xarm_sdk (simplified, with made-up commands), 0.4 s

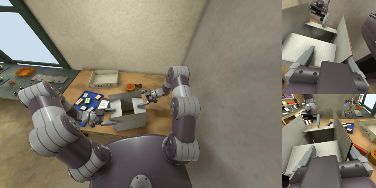R 435 -35 225, -4 96 -29, 100 6 7, 94. L 317 141 225, 6 -92 -38, -99 -11 11, 94. Base. Camera 15 -9 860, 60 -8 -80, -13 -99 0
right.set_servo_cartesian([435.0, -34.8, 225.1, 166.7, -73.0, 106.1])
right.set_gripper_position(850)
left.set_servo_cartesian([317.2, 141.0, 224.9, 164.5, -66.6, -69.5])
left.set_gripper_position(849)
base.move(0.0, 0.0, 0.0)

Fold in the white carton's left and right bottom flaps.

right.set_servo_cartesian([434.2, -33.7, 210.4, 165.4, -72.8, 106.8])
left.set_servo_cartesian([315.9, 136.2, 214.1, 157.3, -65.5, -62.3])
left.set_gripper_position(850)
base.move(-0.1, -0.1, 0.0)
